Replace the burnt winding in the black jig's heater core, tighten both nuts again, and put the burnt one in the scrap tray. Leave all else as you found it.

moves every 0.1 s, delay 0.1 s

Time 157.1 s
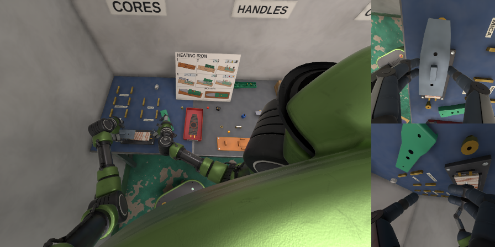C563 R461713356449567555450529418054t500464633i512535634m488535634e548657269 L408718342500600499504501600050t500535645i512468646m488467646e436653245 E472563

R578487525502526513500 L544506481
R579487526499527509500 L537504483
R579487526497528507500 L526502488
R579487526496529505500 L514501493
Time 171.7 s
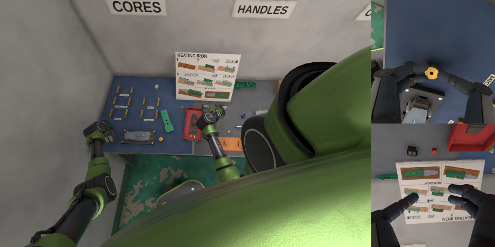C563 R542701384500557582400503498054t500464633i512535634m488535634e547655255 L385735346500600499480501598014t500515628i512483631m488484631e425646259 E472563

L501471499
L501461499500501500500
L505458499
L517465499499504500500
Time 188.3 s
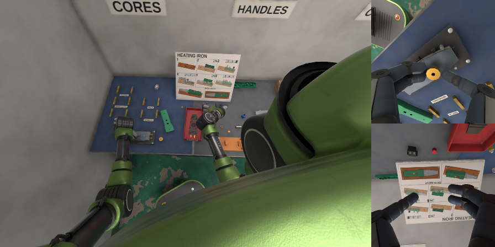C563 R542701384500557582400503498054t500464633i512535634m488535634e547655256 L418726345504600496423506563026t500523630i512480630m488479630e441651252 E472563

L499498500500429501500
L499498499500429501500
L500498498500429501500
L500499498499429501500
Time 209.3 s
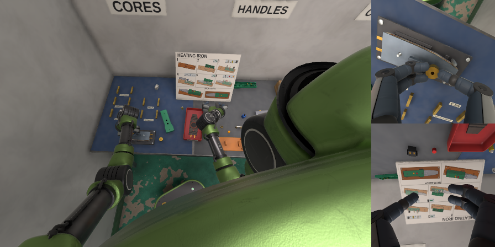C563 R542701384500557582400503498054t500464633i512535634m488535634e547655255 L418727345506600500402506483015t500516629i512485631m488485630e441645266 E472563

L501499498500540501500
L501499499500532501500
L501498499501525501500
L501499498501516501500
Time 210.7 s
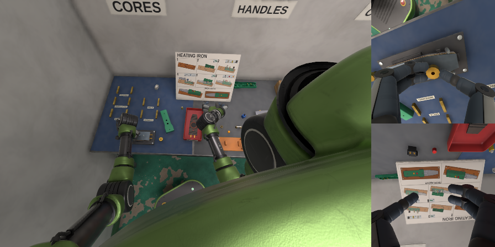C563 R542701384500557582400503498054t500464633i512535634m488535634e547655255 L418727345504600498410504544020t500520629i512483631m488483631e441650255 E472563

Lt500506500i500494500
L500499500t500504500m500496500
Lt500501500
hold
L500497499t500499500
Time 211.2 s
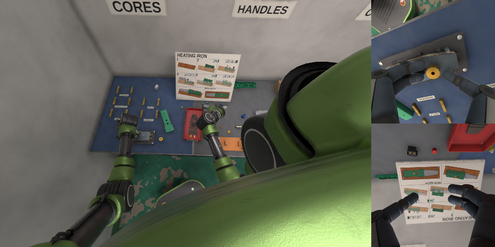C563 R542701384500557582400503498054t500464633i512535634m488535634e547655255 L418726345504600498410504544032t500525629i512477631m488476631e441650255 E472563

L500494499
L503488498506494500500
L508482496517482501500
L513480494528472501500
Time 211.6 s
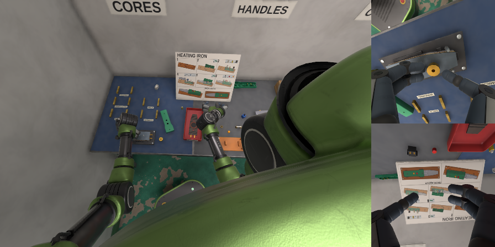C563 R542701384500557582400503498054t500464633i512535634m488535634e547655255 L418724345504600501409503541031t500525629i512476631m488476631e441650254 E472563

L516482493535465500500
L517486493537463496500
L517490493538463491500
L517492494538465486500
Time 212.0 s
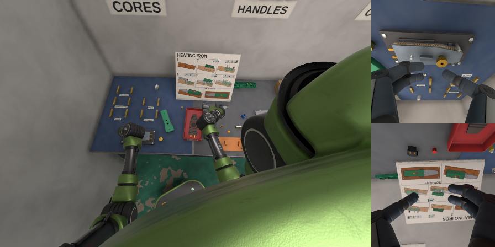C563 R542700384500557582400503498054t500464633i512535634m488535634e547655256 L423718345497592540400496502031t500525629i512476631m488476631e445655239 E472563

L518493495537466481500
L519492495534467475500
L519492495530468469500
L519493495524469464500
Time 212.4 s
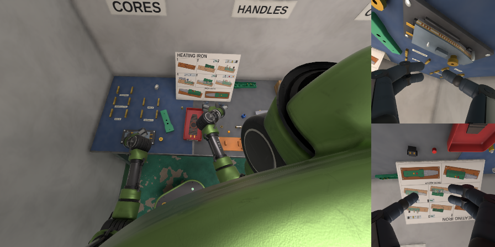C563 R542701384500557582400503498054t500464633i512535634m488535634e547655256 L430716344493569572409525466031t500525629i512476631m488476631e446657226 E472563

L520494496516469460500
L521495497509470457500
L521497497505472455500
L522499497503473454500
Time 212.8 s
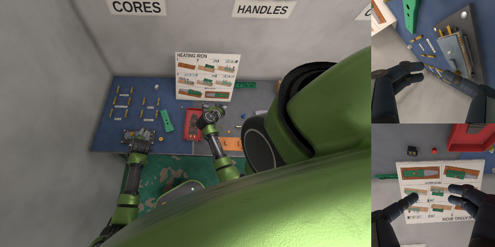C563 R542701384500557582400503498054t500464633i512535634m488535634e547655256 L436714343493558581448568448031t500525629i512476631m488476631e445657221 E472563

L522500496502473453500
L522499497501473453500
L522500497498472454500
L521500497493471456500
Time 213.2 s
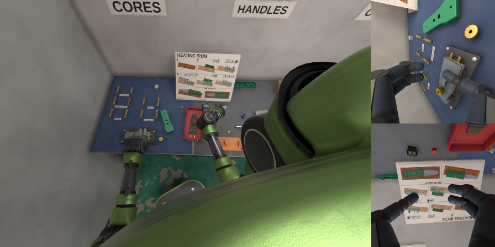C563 R542701384500557582400503498054t500464633i512535634m488535634e547655256 L444714342498558581509581442031t500525629i512476631m488476631e445657221 E472563

L521502498485471459500
L520503499478470463500
L520504500472470468500
L519507500468468473500
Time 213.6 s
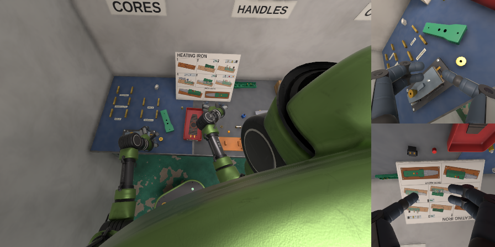C563 R542701384500557582400503498054t500464633i512535634m488535634e547655256 L451715341501572570563554444031t500525629i512476631m488476631e445657225 E472563

L518509500465467478500
L518512500464465483500
L517515500463463488500
L516520500465465493500
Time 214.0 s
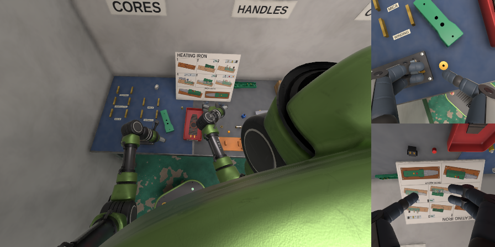C563 R542701384500557582400503498054t500464633i512535634m488535634e547655256 L457719341501593536591514462031t500525629i512476631m488476631e444655240 E472563

L514525500469469497500
L510526499477477499500
L505521499
L502514498
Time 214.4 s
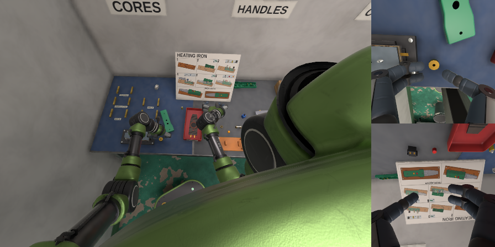C563 R542701384500557582400503498054t500464633i512535634m488535634e547655255 L461728340498600502600502492031t500525629i512476631m488476631e445650256 E472563

hold
hold
L499500499
hold
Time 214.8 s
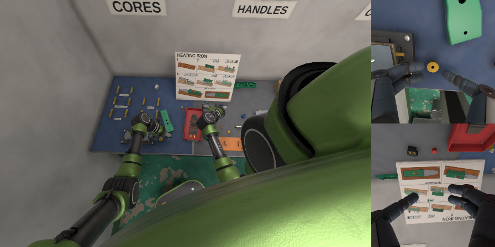C563 R542700384500557582400503498054t500464633i512535634m488535634e547655256 L462730340498600500600502495031t500525629i512476631m488476631e445649258 E472563

hold
hold
L500499499
hold
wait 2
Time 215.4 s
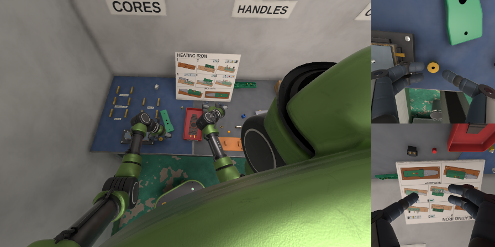C563 R542701384500557582400503498054t500464633i512535634m488535634e547655255 L461730340498600500600502495031t500525629i512476631m488476631e445649258 E472563

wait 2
L501505498
L501510497
L501514497
L500513498
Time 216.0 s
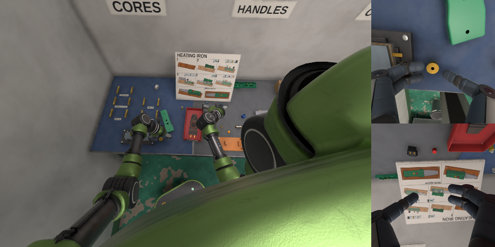C563 R542701384500557582400503498054t500464633i512535634m488535634e547655255 L462732340498600500600502495031t500525629i512476631m488476631e445648259 E472563

L500509499
L500504499500499500500
L500501499
hold
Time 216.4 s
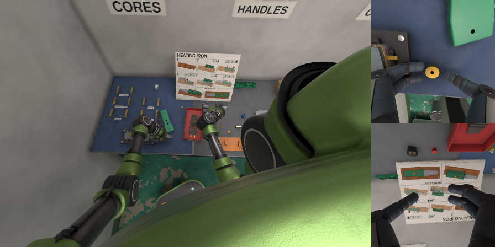C563 R542701384500557582400503498054t500464633i512535634m488535634e547655255 L462736340498600500600502495031t500525629i512476631m488476631e445648260 E472563

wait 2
Lt500496500i500505500m500504500
Lt500495500m500505500
Lt500495500i500505500m500505500
Lt500495500i500505500m500505500
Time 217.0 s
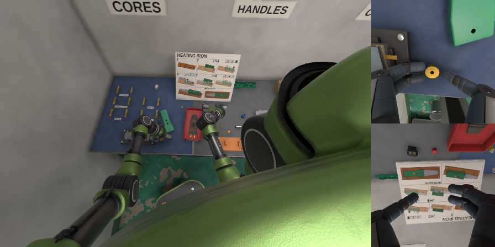C563 R542701384500557582400503498054t500464633i512535634m488535634e547655255 L462736340498600500600502495026t500522629i512479631m488479631e445648260 E472563

Lt500495500i500505500m500505500
Lt500495500i500505500m500505500
Lt500501500i500500499m500505500
Lt500499499i500502499m500501500
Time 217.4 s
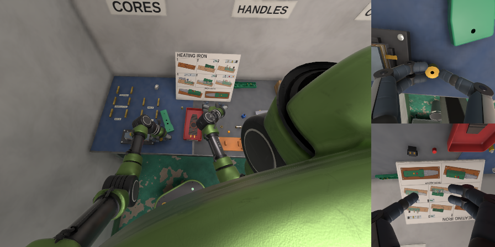C563 R542701384500557582400503498054t500464633i512535634m488535634e547655255 L462736340498600500600502495017t500518630i512483632m488484631e445648260 E472563

Lt500495497i500504497m500502498
Lt500491495i500507497m500503497
Lm500504497
hold
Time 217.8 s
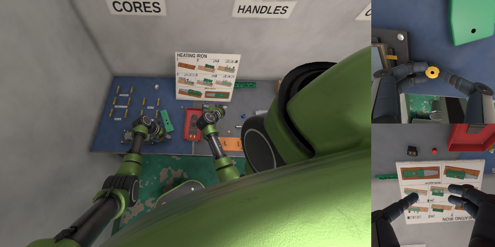C563 R542701384500557582400503498054t500464633i512535634m488535634e547655255 L462736339498600500600502495016t500517629i512483631m488485630e445648260 E472563

Li500507497m500505498
Lt500494497
hold
L500498499
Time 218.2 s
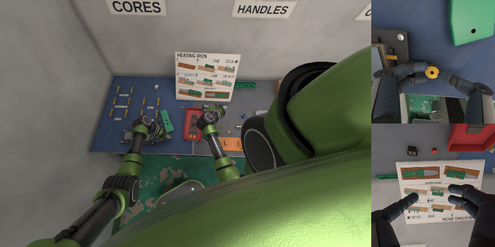C563 R542701384500557582400503498054t500464633i512535634m488535634e547655255 L462736340498600500600502495015t500516628i512483631m488485630e445648260 E472563

L500494499
L500482499
L500468499
L497458500500496500500
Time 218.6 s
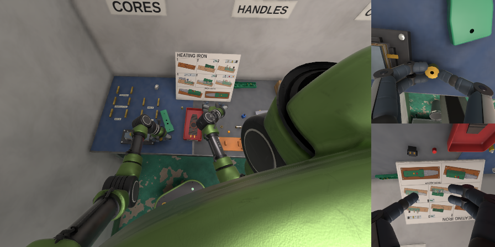C563 R542701384500557582400503498054t500464633i512535634m488535634e547655255 L462734339498600500600502495015t500516628i512483631m488485630e445648259 E472563

L493456500500489500500
L484466502500475500500t500493497i500508496m500505497
L476478503500462500500m500506497
L469490504500454500500
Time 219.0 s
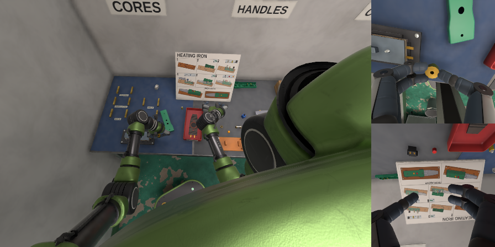C563 R542701384500557582400503498054t500464633i512535634m488535634e547655255 L460720340498600500600502507015t500516628i512483631m488485630e445651254 E472563

L468497504500450500500
L467500505501449500500
L468501505501449500500
L467501505501449500500
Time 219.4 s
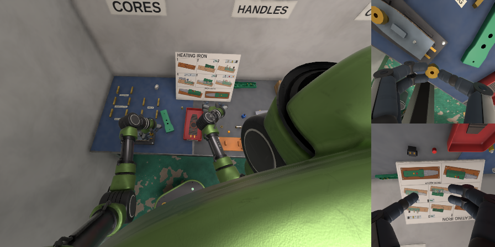C563 R542701384500557582400503498054t500464633i512535634m488535634e547655256 L449718342499600498581502559015t500516629i512483631m488485630e443653247 E472563

L469501505501450500500
L473501504501456501500
L479500503501465501500
L487499501500478501500
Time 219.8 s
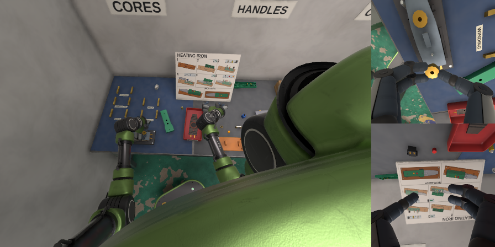C563 R542701384500557582400503498054t500464633i512535634m488535634e547655256 L438719344500600498535502594015t500516629i512483631m488485630e443654243 E472563

L494499500
hold
hold
hold
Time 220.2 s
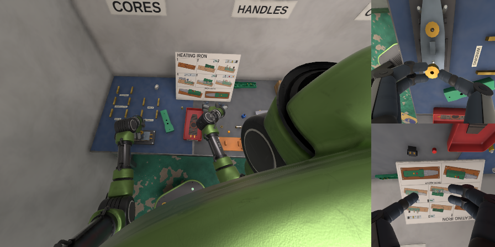C563 R542701384500557582400503498054t500464633i512535634m488535634e547655256 L435719345500600498516502599015t500516629i512483631m488485630e443654243 E472563

hold
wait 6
L500505499
L500510499
L500513499
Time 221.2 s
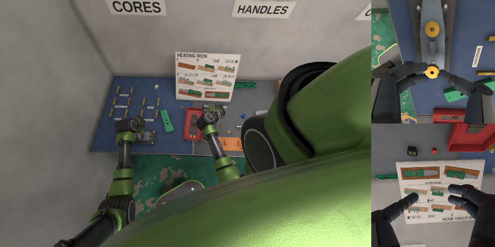C563 R542701384500557582400503498054t500464633i512535634m488535634e547655256 L435720345499600498516502599015t500516629i512483631m488485630e443654243 E472563

L501511499
L501508499
hold
hold
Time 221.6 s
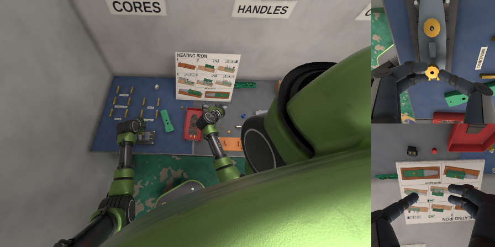C563 R542701384500557582400503498054t500464633i512535634m488535634e547655256 L435724344499600498516502599015t500516629i512483631m488485630e443654243 E472563

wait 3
L499501499501500500500t500494498m500507496
L499503499
L500505499
L500504499
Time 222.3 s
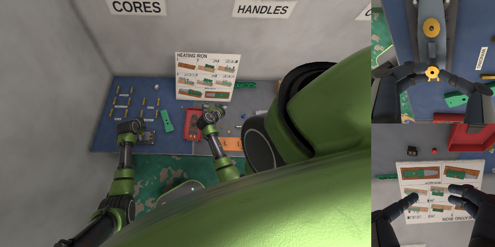C563 R542701384500557582400503498054t500464633i512535634m488535634e547655256 L435724345499600499516502599015t500517629i512483631m488486630e443654243 E472563

hold
hold
hold
L500501499500507500500
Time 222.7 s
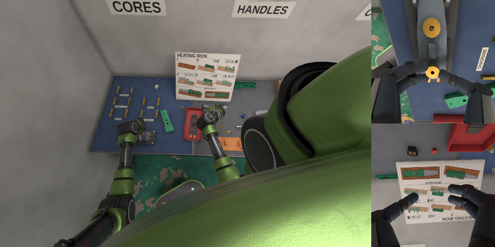C563 R542701384500557582400503498054t500464633i512535634m488535634e547655256 L435725345499600499516501599015t500517629i512483630m488486630e442654244 E472563

L499501499500516500500
L499501499500533500500i500507497m500505497
L499501499500549500500
L500501499500561500500
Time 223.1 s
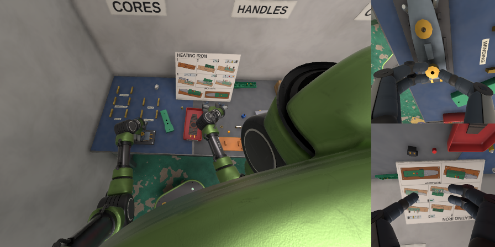C563 R541701384500557582400503498054t500464633i512535634m488535634e547655256 L435725345499600499538502592015t500517629i512483630m488486629e442654245 E472563

L500501500500567499500
L500501500500570499500t500494498
L500501500500570499500
L500501499500570499500
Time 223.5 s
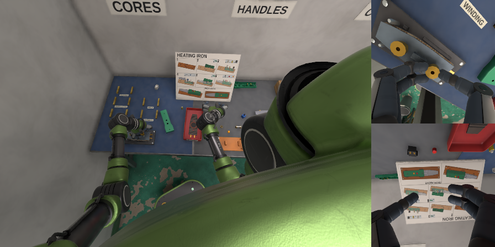C563 R542701384500557582400503498054t500464633i512535634m488535634e547655256 L435725345497600500592503540015t500517629i512483630m488486629e438650254 E472563

L501501499499570499500
L501501498499570499500
L501501498499570499500
L501501497499570500500
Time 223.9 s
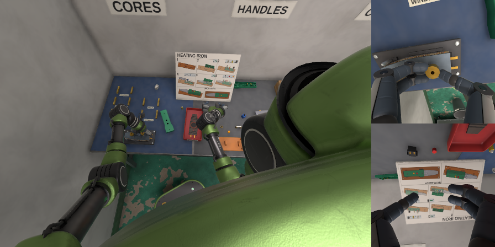C563 R542701384500557582400503498054t500464633i512535634m488535634e547655256 L435725345498600502592503461015t500517629i512483630m488486629e435643269 E472563

L501500497499570500500m500504499
L501500497498570500500
L501500497498570501500
L500501497499570501500
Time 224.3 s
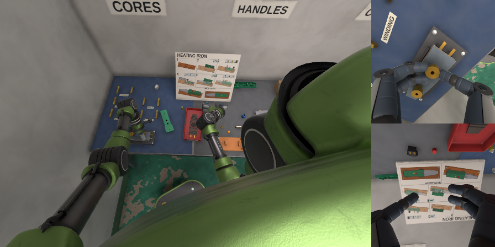C563 R542701384500557582400503498054t500464633i512535634m488535634e547655255 L435725345500600503535503406015t500517629i512483630m488486629e437634281 E472563

L500501496499570501500
L500501496499570501500
L500501496499570501500
L500501497499570501500
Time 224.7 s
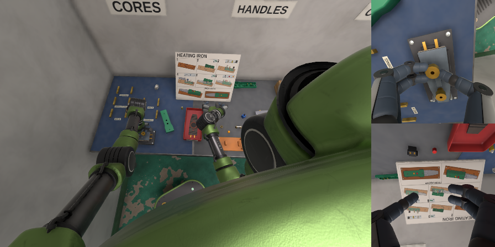C563 R542701384500557582400503498054t500464633i512535634m488535634e547655255 L435725345502600502456503410015t500517629i512483630m488486629e443634281 E472563

L499501497500570501500
L499501497500570501500
L499501497500570502500
L499501497501570502500
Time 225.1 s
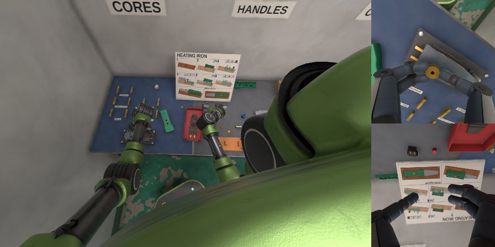C563 R542701384500557582400503498054t500464633i512535634m488535634e547655255 L435725345503600501405503469015t500517629i512483630m488486629e447643269 E472563

L499501498501570501500
L499500498501570501500
L500499497501570501500t500493496
L499499497501567501500
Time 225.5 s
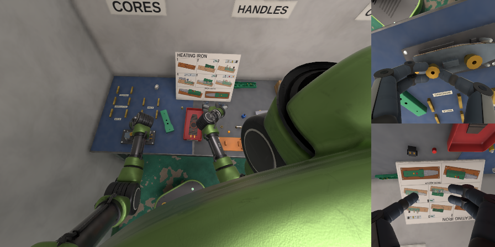C563 R542701384500557582400503498054t500464633i512535634m488535634e547655255 L435726345503600498412503548015t500517630i512484631m488486630e447650254 E472563

L499499497502564501500
L498499498502549501500
L498499498502530501500
hold
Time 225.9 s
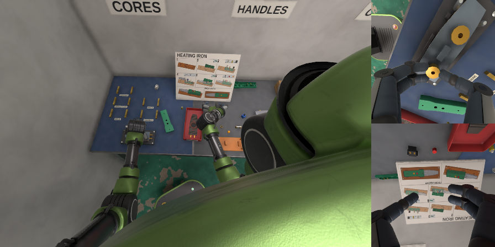C563 R542701384500557582400503498054t500464633i512535634m488535634e547655255 L435726345501600498462502593015t500517630i512484631m488486630e445654245 E472563

L498499499501504500500
hold
hold
hold
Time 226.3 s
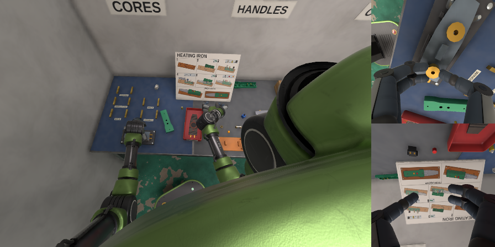C563 R541701384500557582400503498054t500464633i512535634m488535634e547655256 L435726345500600499468501595015t500517630i512484631m488486630e444654244 E472563

Lt500495498i500504499m500502500
L498499499500499500500t500499500i500501500m500501500
L498499499500496500500t500501500i500499500m500499500
L498500499500491500500t500503500i500498500m500497500
L498500499500477500500t500504499i500496499m500496499
L499500499500462500500t500505500i500495500m500494500
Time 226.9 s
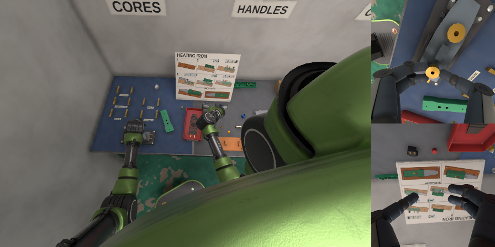C563 R541701384500557582400503498054t500464633i512535634m488535634e547655256 L435726345500600498464502593019t500519630i512482631m488485630e444654244 E472563

L500499499500447500500t500504499m500494500
L499498500500437500500t500502500i500498500m500496501
L499498500501431501500
L499498500501429501500t500499500
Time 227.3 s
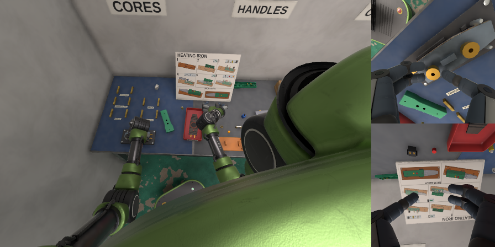C563 R542701384500557582400503498054t500464633i512535634m488535634e547655256 L435726345502600498422503562028t500524630i512478631m488479630e446652250 E472563

L500499499500429501500
L500499499500429501500
L500499498499429500500
L499498498499429500500
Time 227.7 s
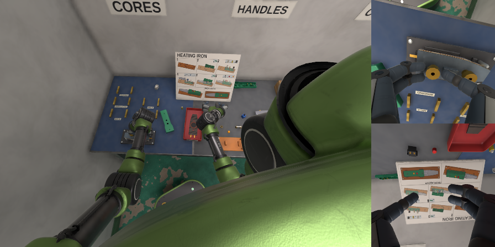C563 R542701384500557582400503498054t500464633i512535634m488535634e547655255 L435726345502600501401502484028t500523630i512478631m488478630e447646264 E472563

L499498498499429500500
L500498498499429500500
L500498498499429500500
L500498498499429500500
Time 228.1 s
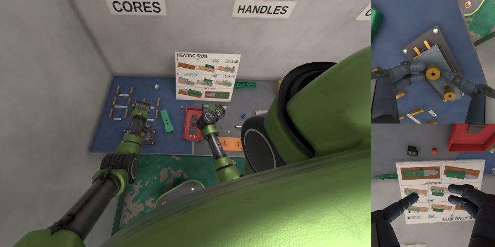C563 R542701384500557582400503498054t500464633i512535634m488535634e547655255 L435726344501600502446502416028t500523630i512478631m488478630e445636278 E472563

L500498498500429500500
L500499498500429499500
L500499498500429499500
L500499498500429499500
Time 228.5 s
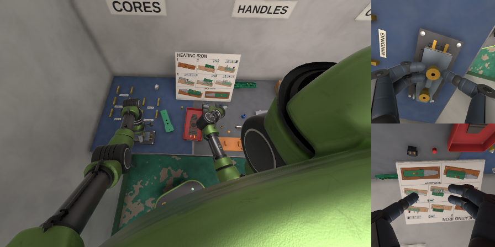C563 R542701384500557582400503498054t500464633i512535634m488535634e547655255 L435726344499600502525502403028t500523630i512478631m488478630e439633282 E472563

L500499498500429499500
L501499498500429499500
L501499499500429499500
L501499499500429499500
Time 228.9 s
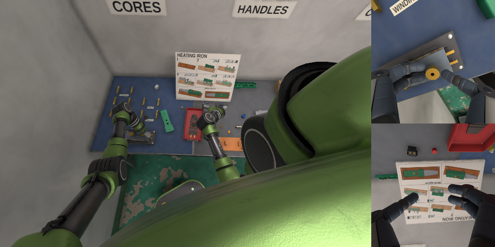C563 R542701384500557582400503498054t500464633i512535634m488535634e547655255 L435726344498600501589502454028t500523630i512478631m488478630e436640272 E472563

L500499499501429499500
L500499499501429499500
L500499499501429500500
L500499499501429500500
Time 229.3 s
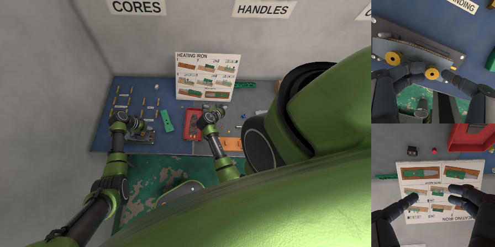C563 R542701384500557582400503498054t500464633i512535634m488535634e547655255 L435726345498600499594502535028t500523630i512478631m488478630e437649257 E472563

L500499499501432500500
L500500499501436500500
L501499500502452500500
L501499501502472500500
